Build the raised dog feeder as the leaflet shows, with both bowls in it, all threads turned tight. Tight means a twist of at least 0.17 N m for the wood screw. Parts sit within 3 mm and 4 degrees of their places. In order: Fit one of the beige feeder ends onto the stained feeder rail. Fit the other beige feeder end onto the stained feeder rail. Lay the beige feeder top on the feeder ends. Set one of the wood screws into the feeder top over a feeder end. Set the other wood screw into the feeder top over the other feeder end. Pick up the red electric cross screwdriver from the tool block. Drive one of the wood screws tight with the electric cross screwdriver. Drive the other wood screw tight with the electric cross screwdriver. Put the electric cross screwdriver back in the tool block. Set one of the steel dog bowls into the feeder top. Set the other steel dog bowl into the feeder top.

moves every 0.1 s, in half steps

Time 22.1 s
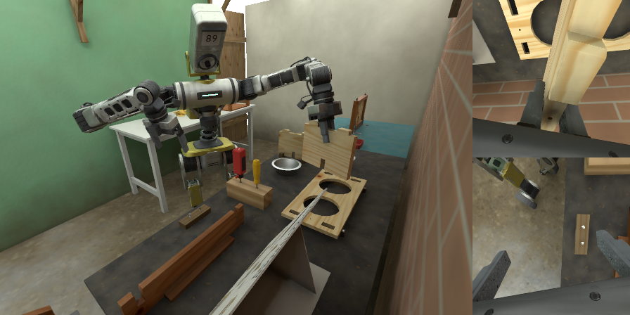C524 R439572436512595528592500460110e367543443 L574569429516595473585500552018e578514516

L405518444500486500500e455484427
L404518450500486500500
L402518454500486500500
L400518459498486499500
L398518462498486499500
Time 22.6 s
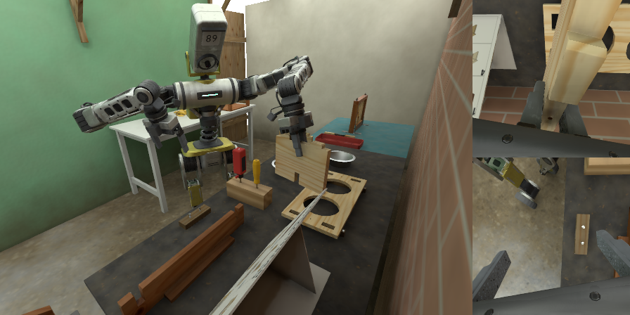C524 R439572436512595528592500460110e367543443 L548574416520595476577500563018e564512497

L395518468500486500500
L395518472500486500500
L393518476499486502500
L393518480499486502500e423502453
L392518487500488500500e418502457
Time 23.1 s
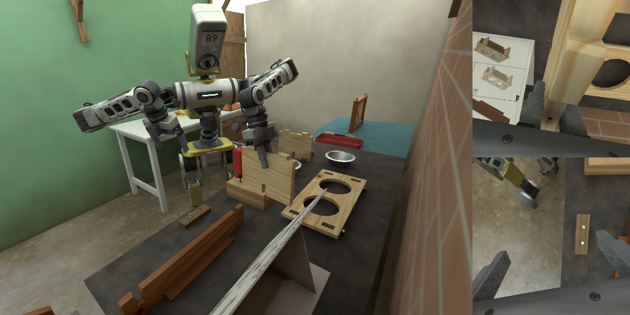C524 R439572436512595528592500460110e367543443 L519580409523595479568500573018e546514482

L392518491500488500500e419512460
L395524495500488500500
L406532498500488500500
L433536499500492500500
L462534500500496500500
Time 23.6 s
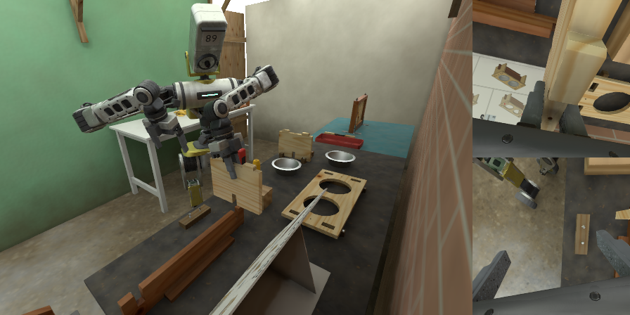C524 R438572436512595528592500460110e367543443 L496588407525595481561500579018e526519474

L486520502
hold
L500498500
hold
L500502500
L500516500
